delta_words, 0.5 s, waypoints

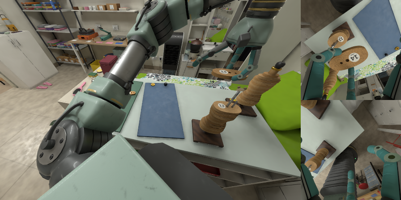R 562 193 141, 0 100 0, 4 0 -100, 131, tips 0 -112 126, 47 27 146, -47 27 146. L 270 180 321, 1 100 0, -98 1 21, 107, tips 0 112 126, 32 -16 147, -32 -18 147. Base. Head 43 45. Camera 541, 0 71 70, 100 0 0

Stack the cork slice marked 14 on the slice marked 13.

R right 1 near 1 open 1t500500500i500500500m500500500 L right 32 down 11 near 47 cw 1 close 15t500500500i480502495m523503494 B500500499
